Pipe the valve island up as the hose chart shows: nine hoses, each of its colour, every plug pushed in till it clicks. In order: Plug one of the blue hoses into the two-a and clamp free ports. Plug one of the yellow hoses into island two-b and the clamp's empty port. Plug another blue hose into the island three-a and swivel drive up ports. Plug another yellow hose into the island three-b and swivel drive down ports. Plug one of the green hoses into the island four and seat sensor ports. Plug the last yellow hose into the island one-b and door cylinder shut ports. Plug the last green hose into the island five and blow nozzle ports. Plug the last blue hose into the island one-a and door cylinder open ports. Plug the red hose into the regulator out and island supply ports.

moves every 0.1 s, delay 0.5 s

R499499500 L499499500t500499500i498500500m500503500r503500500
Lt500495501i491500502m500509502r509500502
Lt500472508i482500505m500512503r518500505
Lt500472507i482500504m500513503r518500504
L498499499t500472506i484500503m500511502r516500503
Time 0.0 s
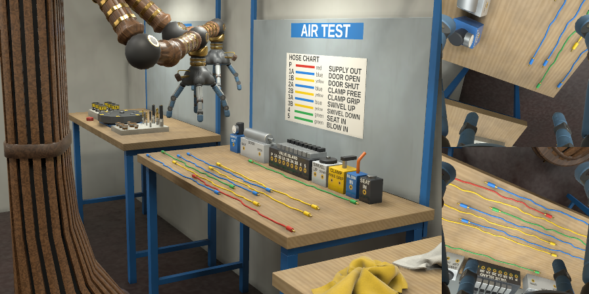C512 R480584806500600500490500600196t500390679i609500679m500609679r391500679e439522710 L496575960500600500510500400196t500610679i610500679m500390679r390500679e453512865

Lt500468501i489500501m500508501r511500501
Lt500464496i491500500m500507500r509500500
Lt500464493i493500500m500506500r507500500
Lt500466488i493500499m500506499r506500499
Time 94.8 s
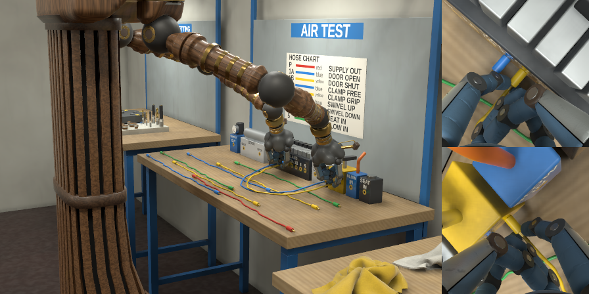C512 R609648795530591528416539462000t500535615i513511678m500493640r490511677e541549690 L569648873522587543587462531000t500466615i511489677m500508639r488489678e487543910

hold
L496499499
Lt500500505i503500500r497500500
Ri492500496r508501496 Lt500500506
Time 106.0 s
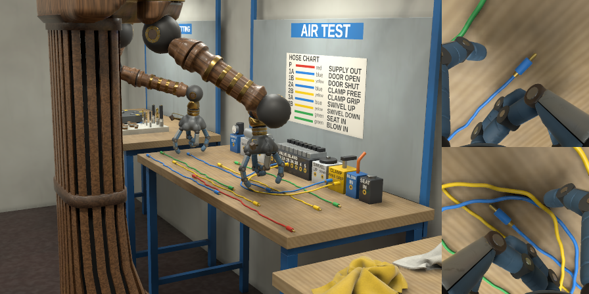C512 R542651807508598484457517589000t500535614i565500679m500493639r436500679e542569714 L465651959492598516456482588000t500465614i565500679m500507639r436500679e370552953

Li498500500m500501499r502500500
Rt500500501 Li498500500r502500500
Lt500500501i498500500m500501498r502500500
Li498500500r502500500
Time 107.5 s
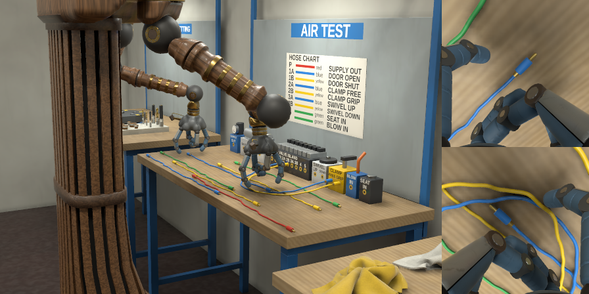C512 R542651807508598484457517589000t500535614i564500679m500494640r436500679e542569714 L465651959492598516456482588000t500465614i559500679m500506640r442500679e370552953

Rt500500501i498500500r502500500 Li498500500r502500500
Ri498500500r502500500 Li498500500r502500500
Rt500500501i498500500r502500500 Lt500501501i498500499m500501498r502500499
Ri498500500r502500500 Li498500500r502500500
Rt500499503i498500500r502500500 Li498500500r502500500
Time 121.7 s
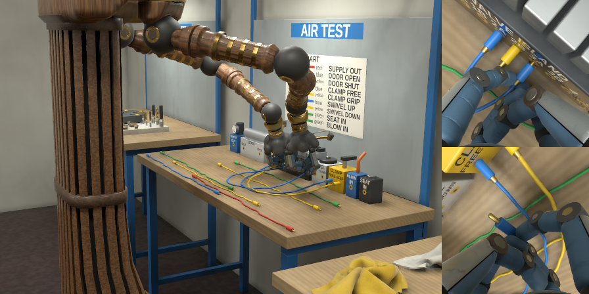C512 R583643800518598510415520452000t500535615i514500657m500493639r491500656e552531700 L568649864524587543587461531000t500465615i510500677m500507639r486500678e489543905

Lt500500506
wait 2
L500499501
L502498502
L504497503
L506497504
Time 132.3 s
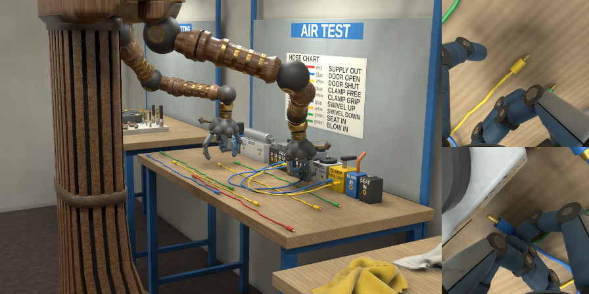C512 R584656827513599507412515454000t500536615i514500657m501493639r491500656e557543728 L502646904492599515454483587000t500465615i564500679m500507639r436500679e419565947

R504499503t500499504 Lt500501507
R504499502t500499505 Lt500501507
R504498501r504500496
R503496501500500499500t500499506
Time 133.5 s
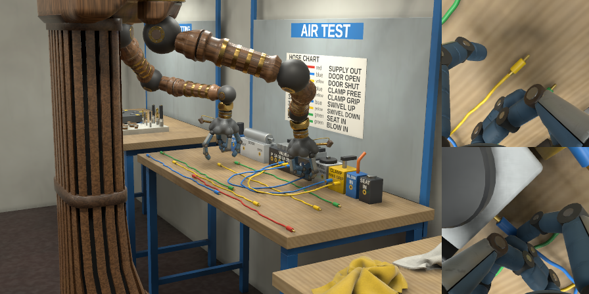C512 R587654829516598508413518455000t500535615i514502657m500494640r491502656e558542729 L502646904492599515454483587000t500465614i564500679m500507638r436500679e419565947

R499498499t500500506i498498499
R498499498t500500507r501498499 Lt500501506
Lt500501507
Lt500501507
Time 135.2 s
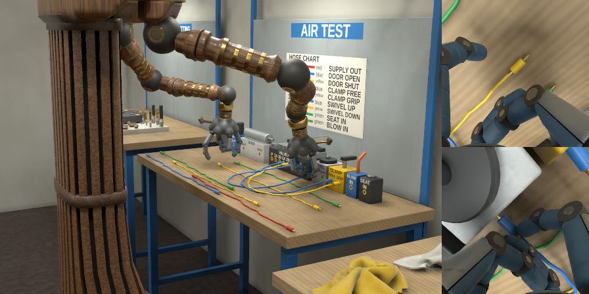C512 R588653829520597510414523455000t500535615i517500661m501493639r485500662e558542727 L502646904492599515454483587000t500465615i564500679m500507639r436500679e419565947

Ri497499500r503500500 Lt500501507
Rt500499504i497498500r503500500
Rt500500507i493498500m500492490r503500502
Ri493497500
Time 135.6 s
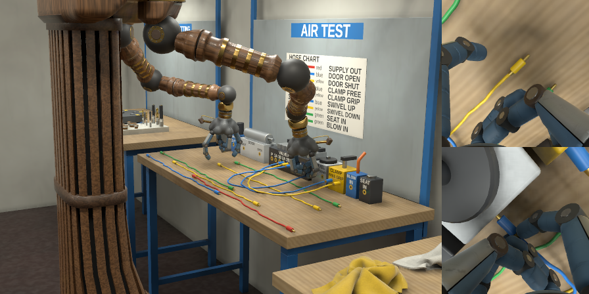C512 R588653829520597510414523455000t500535615i515501661m500494640r488500662e558542727 L502646904492599515454483587000t500465614i564500679m500507638r436500679e419565947

Ri493497500m500492489r502500502
Ri493497500r500500503 Lt500501506
Rt500499505i492497500r498500504 Lt500501507
Ri494497500r495500505 Lt500501507
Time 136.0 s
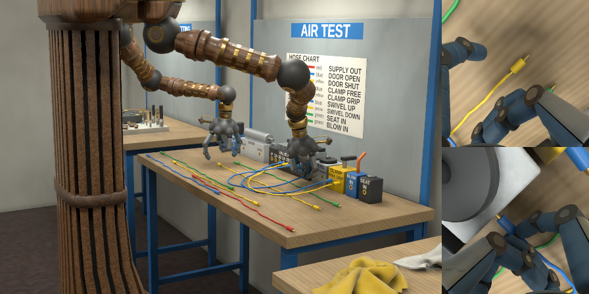C512 R588652829520597510414523455000t500534614i514501663m500493639r489500663e558542727 L502646904492599515454483587000t500465615i564500679m500507639r436500679e419565947

hold
hold
R499501502t500500506i514500508r493499505
Rt500500507r492499506
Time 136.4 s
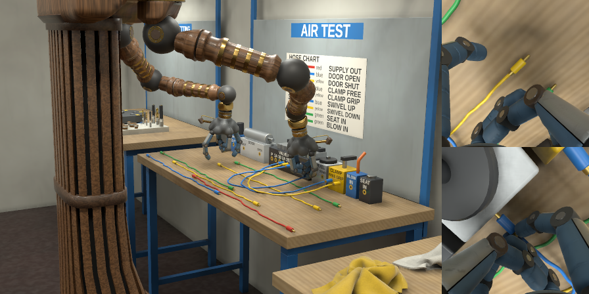C512 R588652829520597510414523455000t500535615i512500666m500493640r489500667e558542727 L502646904492599515454483587000t500465615i564500679m500507639r436500679e419565947

Ri515499508 Lt500501506
Ri508499505r497500503 Lt500501507
Ri500500503r500500502 Lt500501507
Rt500499505i497500502r501500501
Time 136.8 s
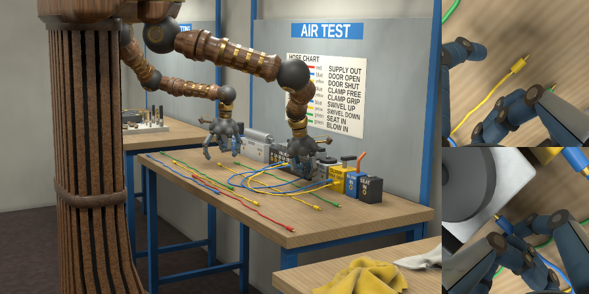C512 R588652828520597510413523455000t500534615i509500667m500492639r484501672e558542727 L502646904492598515454483587000t500465614i564500679m500507638r436500679e419565947

Ri497500502
hold
R499499499500500499500
R498497498502500497500t500500506 Lt500501506
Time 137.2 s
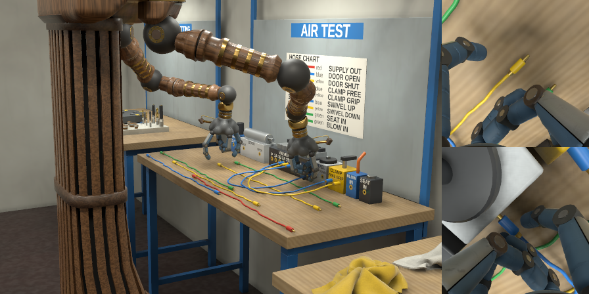C512 R588653829520597510414522455000t500535615i524500676m500493639r476500678e558542727 L502646904492599515454483587000t500465615i564500679m500507639r436500679e419565947

R497495497504500493500t500500507e499498492 Lt500501507
R495493496505500490500e498499487 Lt500501507
R495493495505500490500
R496495496504500493500
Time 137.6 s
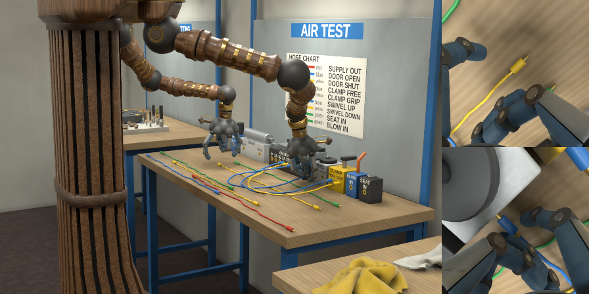C512 R588652829520597510414523455000t500534615i523500679m500493639r477500679e558542727 L502646904492599515454483587000t500465614i564500679m500507638r436500679e419565947

R498496498503500496500t500499505
R498499499501500498500
R499500500 Lt500501506
Lt500501507
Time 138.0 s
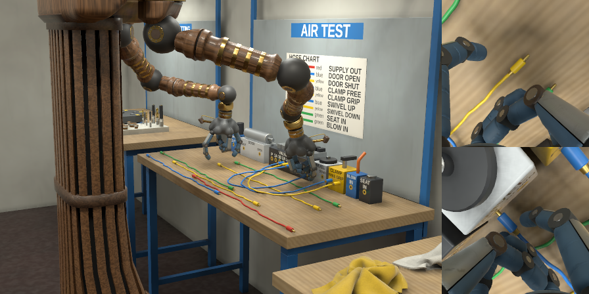C512 R588651828529595515416533456000t500535615i522500679m500492639r477500679e557541723 L502646904492599515454483587000t500465615i564500679m500507639r436500679e419565947

Rt500500507 Lt500501507
hold
hold
R499500500
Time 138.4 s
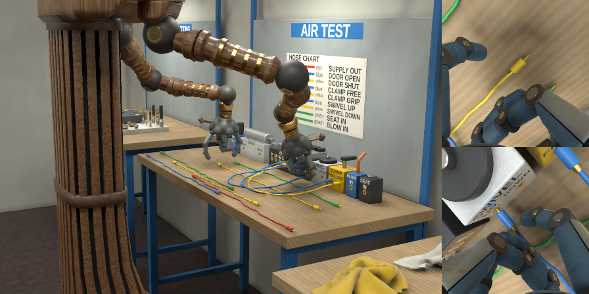C512 R587649827536591519419540458000t500534615i522500679m500493639r477500679e556543719 L502646904492599515454483587000t500465614i564500679m500507638r436500679e419565947

R499501500
Rt500499505 Lt500501506
Lt500501507
Lt500501507
hold
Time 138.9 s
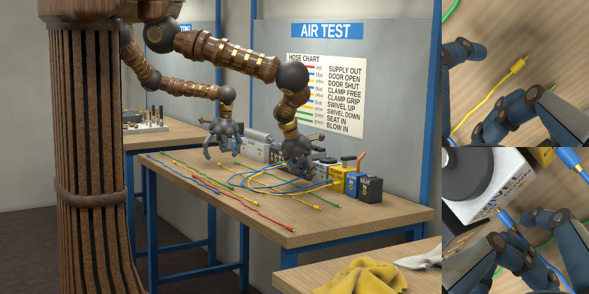C512 R587649828536591519419540458000t500535615i522500679m500492639r477500679e556543719 L502646904492599515454483587000t500465614i564500679m500507638r436500679e419565947

Rt500500507
Ri492500499r508500499
hold
Ri491500498r509500499 Lt500501506
Ri489500496r510500497 Lt500501507
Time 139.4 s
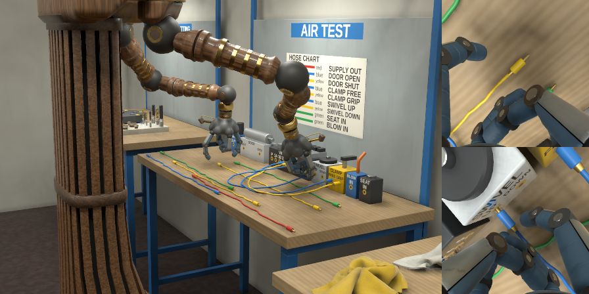C512 R587650828536591518419540458000t500534615i522500679m500492639r477500679e556543719 L502646904492599515454483587000t500465615i564500679m500507639r436500679e419565947

Rt500499505i489500495r511500495 Lt500501507
Ri489500495r512500494
Ri488500494r513501493
Ri487500494
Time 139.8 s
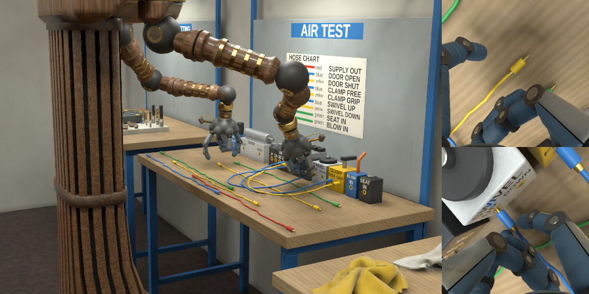C512 R587650828536591518419540458000t500535615i516500679m500493639r483500679e556543719 L502646904492599515454483587000t500465615i564500679m500507638r436500679e419565947

Rt500500507i486500492
Ri485500490 Lt500501506
Ri485500490r513500493 Lt500501507
Lt500501507
hold
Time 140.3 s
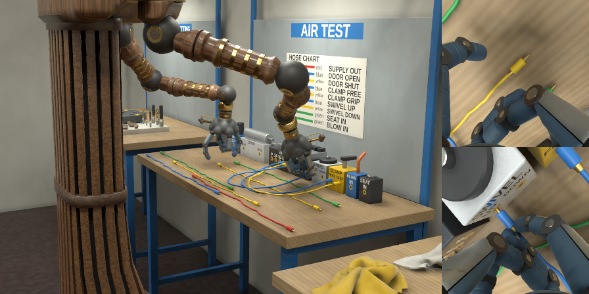C512 R587650828536591518419540458000t500534615i511500677m500492639r488500678e556543719 L502646904492599515454483587000t500465614i564500679m500507638r436500679e419565947

hold
R501498500
R504497501
R506496502 Lt500501506
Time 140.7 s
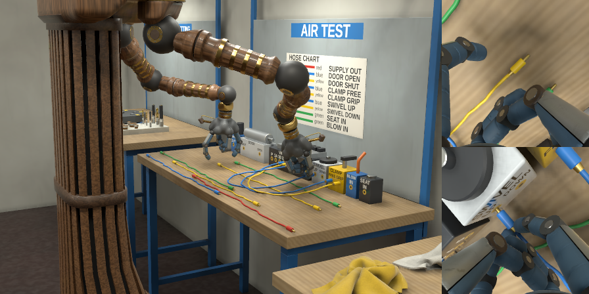C512 R587650828536591518419540458000t500535615i510500677m500492639r487500678e556543719 L502646904492599515454483587000t500465615i564500679m500507639r436500679e419565947

R507496502 Lt500501507
R508496503 Lt500501507
R510497504
R511497505
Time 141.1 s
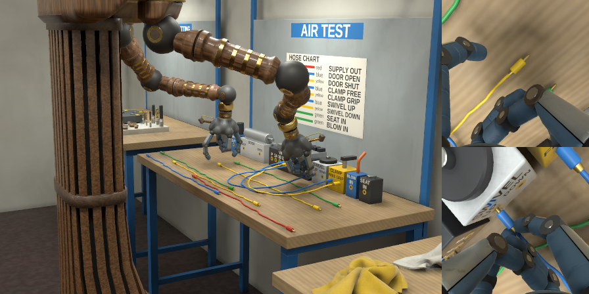C512 R587650828536591518419540458000t500535615i510501677m500493639r487500678e556543719 L502646904492599515454483587000t500464614i564500679m500507638r436500679e419565947

R511496505
R512496505t500499505i486488492
R513497505i485488491 Lt500501506
R512497504 Lt500501507
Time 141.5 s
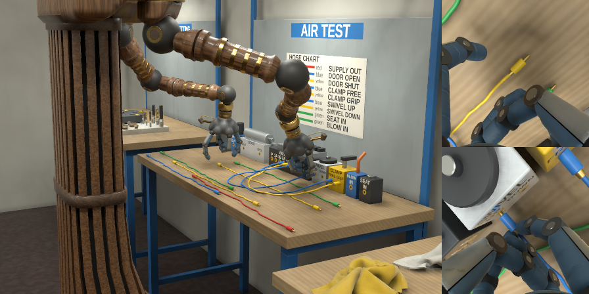C512 R589649828535592518419540457000t500535615i510506677m500493639r487506678e556542720 L502646904492599515454483587000t500465615i564500679m500507639r436500679e419565947

R511497504i485488491 Lt500501507
Rt500500507i485488491
Ri485488491
hold
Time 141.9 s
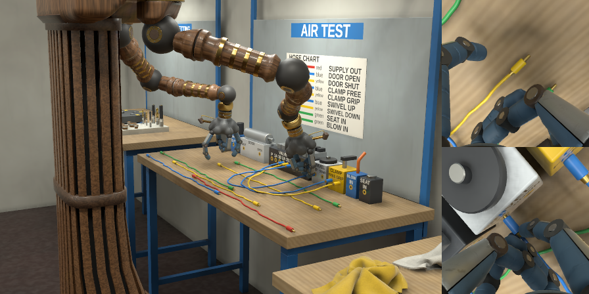C512 R591648829535592518419539457000t500535615i510510677m500493639r487510678e557541722 L502646904492599515454483587000t500464614i564500679m500507638r436500679e419565947

hold
R505499502t500499506i496496498m500496494r508492497 Lt500501506
R501500500t500498503m500496494 Lt500501507
R495501497 Lt500501507
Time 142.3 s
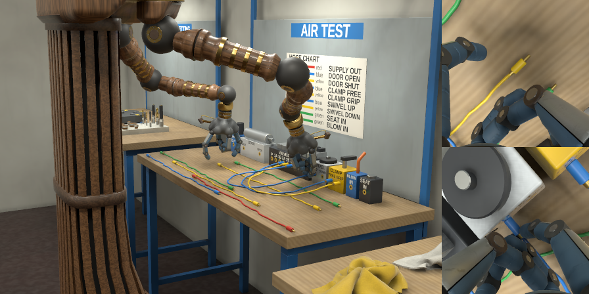C512 R592648830534592518418539457000t500535615i510513676m500492639r487513678e557541722 L502646904492599515454483587000t500465615i564500679m500507639r436500679e419565947

R490502494m500496494
R489502493i494500497r507495496
R490502494t500500505r508500496
R492501496
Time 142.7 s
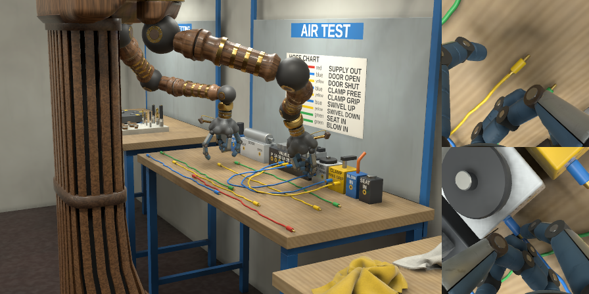C512 R592648830535592518418539457000t500535615i510513676m500493640r487514678e557541722 L502646904492599515454483587000t500465615i564500679m500507639r436500679e419565947

R495500497t500500506i495501497r508501496 Lt500501506
Rt500500506r508498496 Lt500501507
Rt500500507r508497496 Lt500501507
Ri503495500r497500500
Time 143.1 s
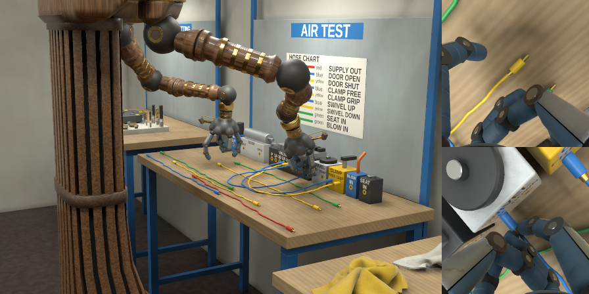C512 R589648829536591519419540458000t500534614i511508677m500492639r488504679e556542720 L502646904492599515454483587000t500464615i564500679m500507639r436500679e419565947

Rt500498503i503495500
Ri503495500m500496494r497503500
Ri503497500r497502500
Ri503499500r497499500 Lt500501506
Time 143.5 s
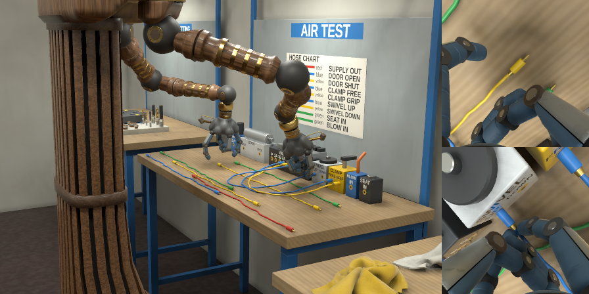C512 R588649828536591519419541458000t500535615i511507677m500493639r488502678e556542719 L502646904492599515454483587000t500465615i564500679m500507639r436500679e419565947

Rt500500504i503500500r497498500 Lt500501507
R499499500t500500505i503500500r497497500 Lt500501507
Rt500500506i503500500r497498500
Rt500500507i503500500r497499500
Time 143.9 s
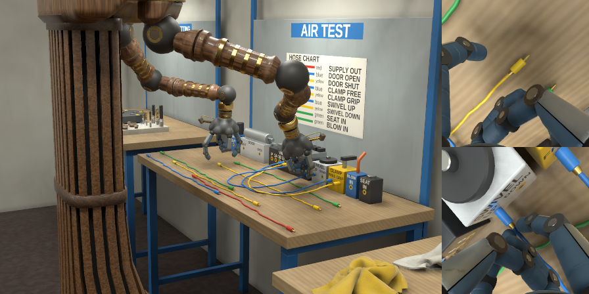C512 R587649827536591519419541458000t500534615i513501677m500493639r486502678e556542719 L502646904492599515454483587000t500464614i564500679m500507638r436500679e419565947

Rt500499506i503500500r497500500
Rt500498503i503500500r497500500
Ri503500500r497500500 Lt500501506
Ri503500500r497500500 Lt500501507
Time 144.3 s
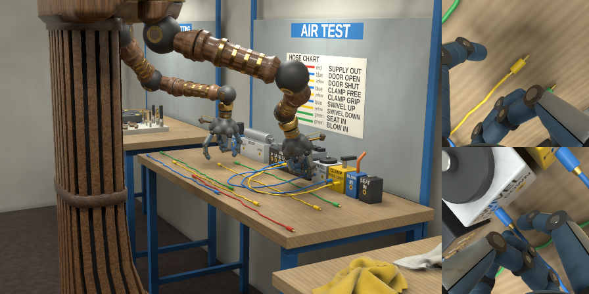C512 R588649827536591518419540458000t500535615i517500677m500493639r483501678e556542719 L502646904492599515454483587000t500465615i564500679m500507639r436500679e419565947

Rt500500506i507500499m500492489r493500499 Lt500501507
R498496499t500500507i507500500r493500500
R497491498t500500507i508500499r493500499
R495484496i510500501r492500499
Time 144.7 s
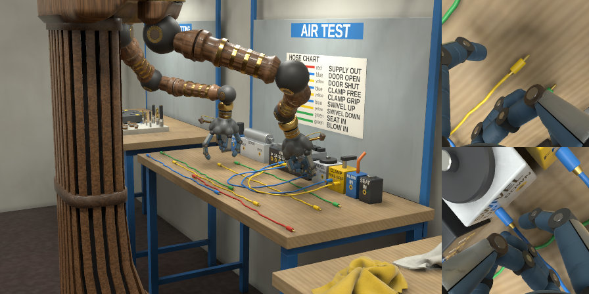C512 R588649827536591519419540458000t500535615i520500677m500494640r479500678e556542719 L502646904492599515454483587000t500464614i564500679m500507638r436500679e419565947

R492479494500502500500i510500501r492500500
R489477488500505501500i512500502r490500501 Lt500501506
R486478482500508502500t500499505i512500502r488500502 Lt500501507
R484480476499513502500i512500502r488500502 Lt500501507
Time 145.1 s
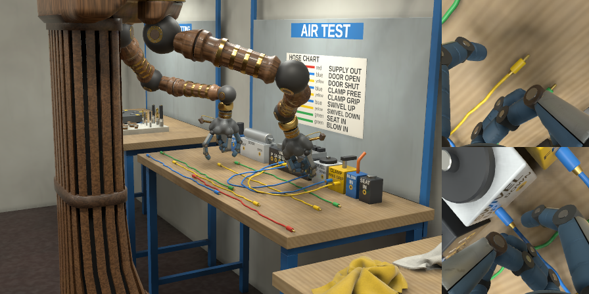C512 R587648827536591519419540458000t500535615i526500676m500493639r474500677e556542719 L502646904492599515454483587000t500464615i564500679m500507639r436500679e419565947

R483483472499516502500i512500501r488500501
R485487469499517503500i512500501r488500501
R489491466499517504500t500500506i512500500r488500500
R494495464499518503500t500500507i512500500m500492489r488500500
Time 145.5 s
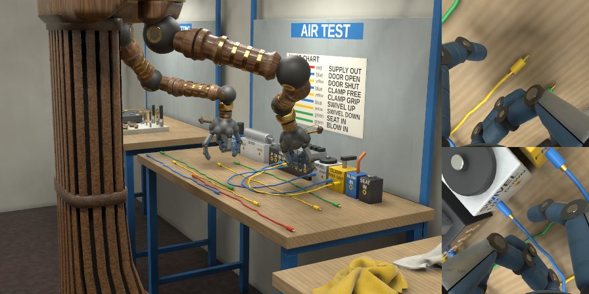C512 R584640824536592517417540461000t500535615i537500677m500493640r464500677e556538715 L502646904492599515454483587000t500465615i564500679m500507639r436500679e419565947

R499499462499518503500i509500500r489500500 Lt500501506
R502502461500518504500i506500500 Lt500501507
R504504461500518504500 Lt500501507
R504504461500518503500t500499505
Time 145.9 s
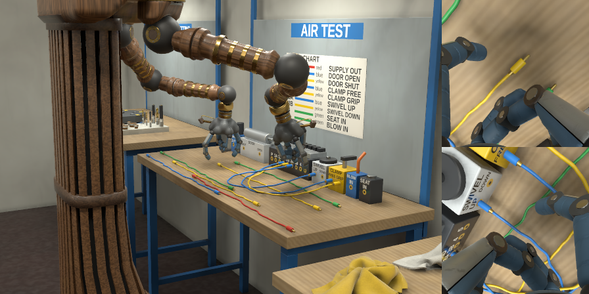C512 R577633813536593509409537480000t500534615i552500679m500492639r450500679e553537706 L502646904492599515454483587000t500464615i564500679m500507639r436500679e419565947

R504503461500518503500
R504503460500517503500
R504504461500517503500
R504504462500518503500t500500506 Lt500501506
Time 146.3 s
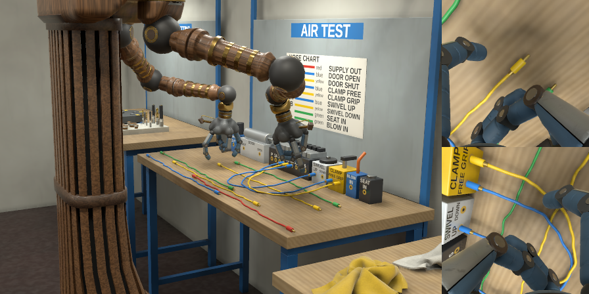C512 R576632796532595500405532505000t500535615i563500679m500493640r437500679e548539695 L502646904492599515454483587000t500465615i564500679m500507639r436500679e419565947

R504504463500518503500t500500507m500492488 Lt500501507
R503507467500517503500e487504485 Lt500501507
R503510472501517503500e489507490
R503513477501517502500
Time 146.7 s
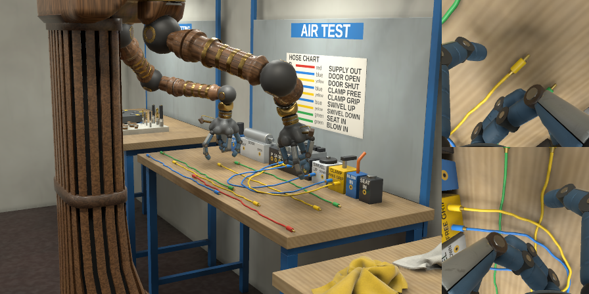C512 R578634778527596493409528531000t500534615i565500679m500492639r436500679e540541683 L502646904492599515454483587000t500464614i564500679m500507638r436500679e419565947

R502515480501517502500
R501515484502516502500
R501513486501513501500
R500509491501509501500
